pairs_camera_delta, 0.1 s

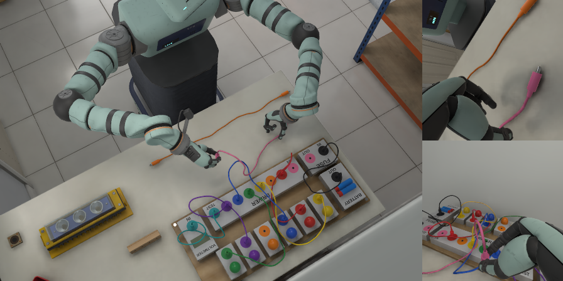R 15 45 1243, 55 1 83, 50 80 -34, 2, tips 11 28 105, 13 48 106, 5 37 56. L 209 -24 1428, 2 75 66, 75 43 -50, 23, tips 13 -15 105, 13 -64 105, 5 -37 62. Base. Camera 2180, -1 -39 -92

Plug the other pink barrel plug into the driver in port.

R: position x=+0 y=+0 z=+0 rotation rx=+0.0 ry=-0.1 rz=+0.0 grip=-2 thumb thumb_x=+1 thumb_y=+7 thumb_z=-2 index index_x=+1 index_y=-7 index_z=-2 middle middle_x=+0 middle_y=+0 middle_z=-1 | L: position x=+0 y=-15 z=-15 rotation rx=+0.0 ry=+0.0 rz=+0.0 grip=+1 thumb thumb_x=+0 thumb_y=+0 thumb_z=+0 index index_x=+0 index_y=+0 index_z=+0 middle middle_x=+0 middle_y=+0 middle_z=+0
